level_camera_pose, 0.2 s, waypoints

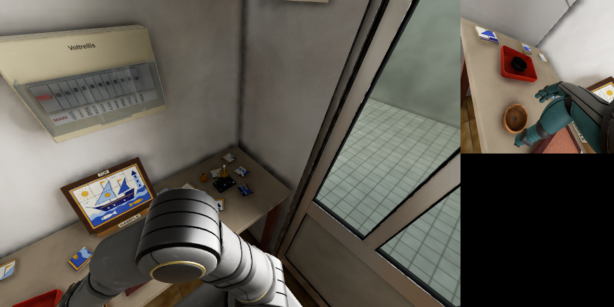R -378 631 107, 0 100 0, -91 0 42, 73, tips 13 -4 105, 20 82 105, 5 82 106. Base. Camera 699, 0 66 75, 100 0 0
R405658277500600500409500542073t500500500i500500500m500500500 B500500500

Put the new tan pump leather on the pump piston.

R405659277500600500409500542073t500501500
